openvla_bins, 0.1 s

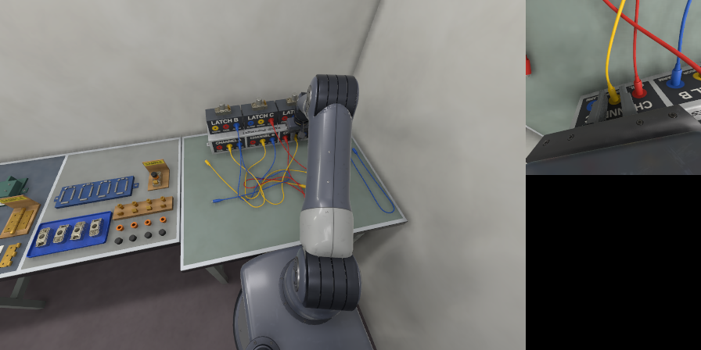R 153 -178 975, -5 39 92, -98 16 -12, 24. Base. Camera 753, 0 -57 -82

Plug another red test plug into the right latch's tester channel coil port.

130 135 117 129 137 140 56 128 128 128
